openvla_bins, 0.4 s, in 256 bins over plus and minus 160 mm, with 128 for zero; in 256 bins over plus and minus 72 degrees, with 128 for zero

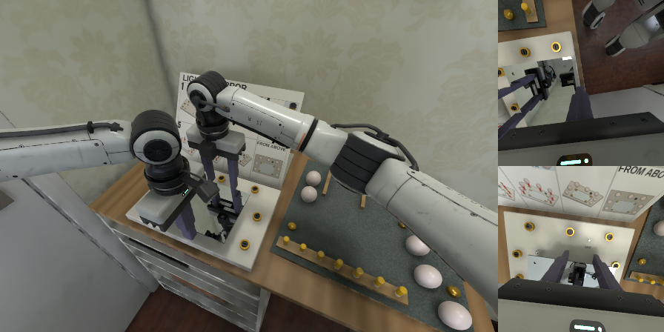R -74 42 576, 2 71 71, 92 27 -29, 60. L -134 150 467, -1 74 67, -39 62 -68, 0. Base. Head -11 44. Camera 1343, 0 -72 -70

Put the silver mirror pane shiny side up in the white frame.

122 133 147 128 128 128 119 123 133 147 128 127 128 0 128 128 128 128 128
